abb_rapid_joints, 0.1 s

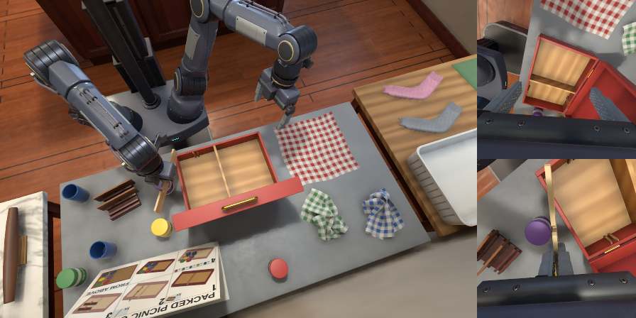R joints -59 40 -34 81 4 75 56, 435 29 960, -1 0 -100, 46 89 0, 5. L joints -1 5 -22 67 -5 102 -98, 380 405 1112, 6 -20 -98, 96 26 0, 110. Torso joints 408. Base. Camera 745 204 1730, -37 10 -93, 30 95 -2
T_ROB_R: MoveAbsJ [-59.3,39.8,-34.1,81.3,4.0,74.9,55.7], vmax, fine, tool0;
T_ROB_R: g_MoveTo 4.8;
T_ROB_L: MoveAbsJ [-0.5,4.7,-22.0,67.4,-4.9,101.8,-98.0], vmax, fine, tool0;
T_ROB_L: g_MoveTo 110.0;
Set_torso [407.7];
Set_base [0.0,0.0,0.0];

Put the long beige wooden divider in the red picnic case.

T_ROB_R: MoveAbsJ [-60.3,43.4,-32.1,77.0,5.0,75.8,50.1], vmax, fine, tool0;
T_ROB_R: g_MoveTo 0.0;
T_ROB_L: MoveAbsJ [-0.5,4.7,-22.0,67.5,-4.9,101.8,-98.0], vmax, fine, tool0;
Set_base [0.1,-0.1,0.0];
